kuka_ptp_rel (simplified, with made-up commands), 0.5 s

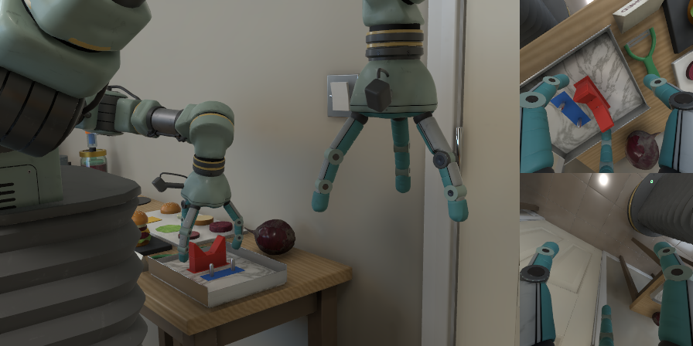R joints -26 131 20 118 -82 76 106, 397 -348 251, 0 0 -100, 0 100 0, 142, tips 0 -82 147, 71 41 147, -71 41 147. L joints 80 31 -91 107 -147 124 121, 462 176 69, 0 24 -97, 2 97 24, 118, tips 0 67 147, 58 -34 147, -58 -33 147. Torso joints 358. Base. Camera -84 -739 386, 60 78 -17, 79 -61 -3

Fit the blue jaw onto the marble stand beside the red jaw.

R: PTP_REL {A1 0.01, A2 0.03, A3 0.02, A4 0.05, A5 0.00, A6 -0.01, A7 0.07}
L: PTP_REL {A1 8.64, A2 4.97, A3 2.37, A4 3.78, A5 5.77, A6 5.18, A7 -4.13}
L: GRIP(90.6)
L: SET_thumb({thumb_x 0.0, thumb_y -11.5, thumb_z 0.0})
L: SET_index({index_x -13.8, index_y 8.2, index_z 0.1})
L: SET_middle({middle_x 13.0, middle_y 8.6, middle_z 0.2})
